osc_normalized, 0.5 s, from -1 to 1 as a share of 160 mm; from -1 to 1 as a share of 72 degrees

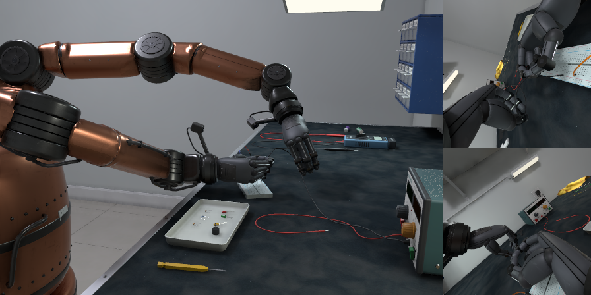R 646 159 63, 65 76 1, 76 -65 -1, 0, tips 15 33 90, 17 42 91, 6 38 52, -8 36 47. L 719 161 49, 39 -1 -92, -20 97 -10, 4, tips 13 -31 104, 18 -48 105, 3 -48 105, -11 -48 102. Camera 789 -686 301, -28 93 -24, 96 28 -1

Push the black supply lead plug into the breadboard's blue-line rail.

[0.000, 0.000, 0.000, 0.000, 0.000, 0.000, 1.00, 0.000, 0.000, 0.000, 0.000, 0.000, 0.000, 0.000, 0.000, 0.000, 0.000, 0.000, 0.000, 0.003, -0.001, 0.022, -0.003, -0.015, -0.021, 0.87, 0.000, 0.000, 0.000, 0.000, 0.000, 0.000, 0.000, 0.000, 0.000, 0.000, 0.000, 0.000]
